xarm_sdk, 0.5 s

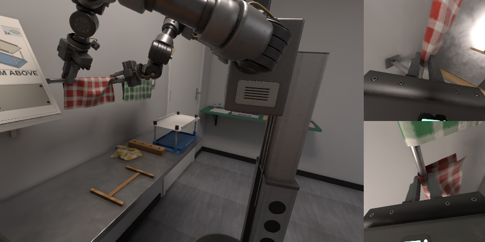R 647 -18 423, 95 1 -30, -30 6 -95, 19. L 697 195 430, 52 -11 -85, -83 18 -53, 19. Base. Camera 151 754 487, 19 -94 -28, -97 -22 7
right.set_servo_cartesian([646.9, -17.6, 423.3, -107.6, 3.7, -90.4])
right.set_gripper_position(145)
left.set_servo_cartesian([696.5, 195.1, 429.6, -147.8, -0.1, -102.1])
left.set_gripper_position(143)
base.move(0.0, 0.0, 0.0)

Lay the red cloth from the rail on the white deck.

right.set_servo_cartesian([639.6, -15.7, 425.3, -107.6, 3.8, -90.3])
right.set_gripper_position(128)
left.set_servo_cartesian([692.5, 196.1, 434.8, -147.8, 0.0, -102.1])
left.set_gripper_position(126)
